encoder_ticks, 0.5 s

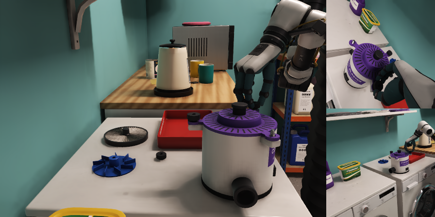R joints 8 9 121 -16 -100 36, 415 -331 171, 0 0 -100, 74 -67 0, 21, tips 15 28 124, 23 64 125, 6 65 125, -10 40 61, -21 40 55. Torso joints 460. Base. Camera 1108 -275 354, -88 -38 -28, -38 92 -3
2134,2151,3421,1868,913,2459,21,15,28,124,23,64,125,6,65,125,-10,40,61,-21,40,55,460,0,0,2048

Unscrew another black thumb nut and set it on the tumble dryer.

1999,2572,3484,2510,1199,2212,6,15,42,121,22,58,124,6,60,123,-10,41,57,-22,41,52,460,0,0,2048
